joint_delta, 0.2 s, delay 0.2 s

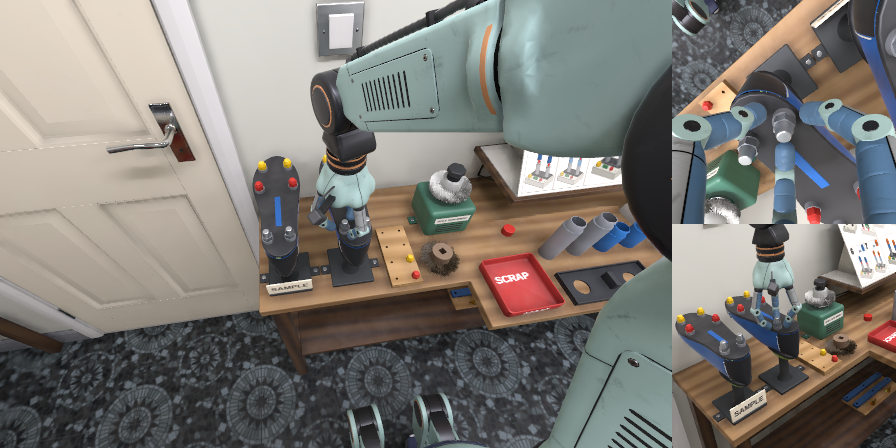R joints -18 5 106 -4 59 -1, 397 126 200, 0 -1 -100, 93 37 0, 33, tips 0 -25 147, 22 11 146, -21 13 146. Torso joints 164. Base. Head -9 52. Camera 55 198 647, 61 -10 -79, -16 -99 0

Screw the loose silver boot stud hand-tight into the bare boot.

R500495494500511499501t500500500i500500500m500499500 B500500500
